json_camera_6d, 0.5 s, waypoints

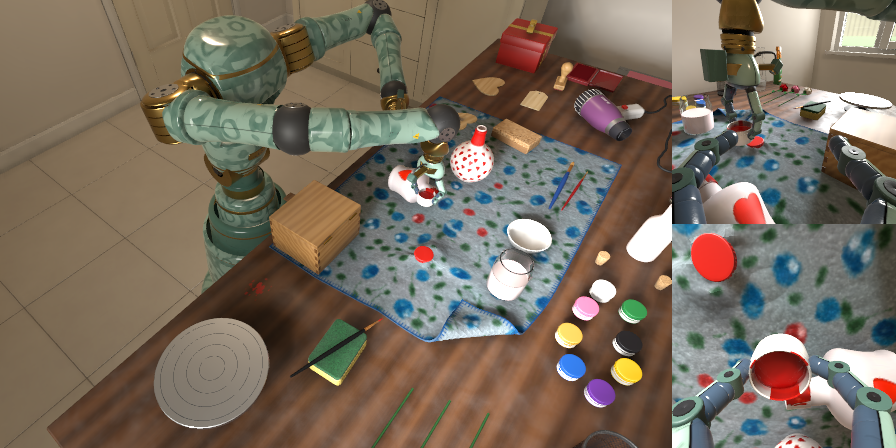R 183 -60 874, 0 66 75, -73 -51 46, 30, tips 0 -23 97, 0 18 97. L 133 -181 912, -4 75 -67, -100 -3 3, 54, tips 0 32 97, 0 -32 97. Camera 1463, 0 -67 -75
{"right": {"position": [0.183, -0.060, 0.874], "rotation": [-0.685, 0.546, -0.482, -0.729, -0.512, 0.455], "gripper": 0.030, "thumb": [0.000, -0.023, 0.097], "index": [0.000, 0.018, 0.097]}, "left": {"position": [0.133, -0.181, 0.912], "rotation": [-0.002, -0.666, -0.746, -0.999, -0.029, 0.029], "gripper": 0.054, "thumb": [0.000, 0.032, 0.097], "index": [0.000, -0.032, 0.097]}}

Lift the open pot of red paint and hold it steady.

{"right": {"position": [0.156, -0.089, 0.852], "rotation": [-0.914, 0.304, -0.270, -0.406, -0.684, 0.605], "gripper": 0.015, "thumb": [0.000, -0.015, 0.095], "index": [0.000, 0.008, 0.094]}, "left": {"position": [0.133, -0.181, 0.912], "rotation": [-0.002, -0.666, -0.746, -0.999, -0.029, 0.029], "gripper": 0.054, "thumb": [0.000, 0.033, 0.097], "index": [0.000, -0.032, 0.097]}}
